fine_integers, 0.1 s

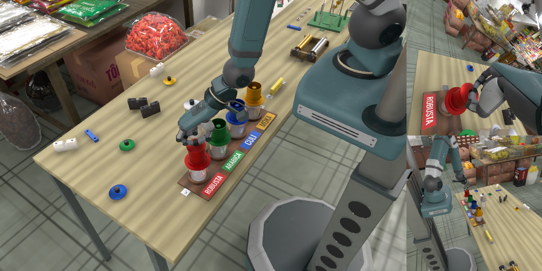R 317 354 151, 2 2 -100, 62 79 3, 3, tips 18 33 106, 18 58 108, 7 45 64. Base. Camera -108 754 775, 49 -50 -71, -75 -66 -5
31675,35369,15068,10241,29614,455,323,1775,3302,10649,1827,5788,10832,660,4462,6399,0,0,0

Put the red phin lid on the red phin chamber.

31676,35388,14655,10238,29615,468,0,1769,3497,10511,1922,5297,10553,661,4465,6390,-15,0,3
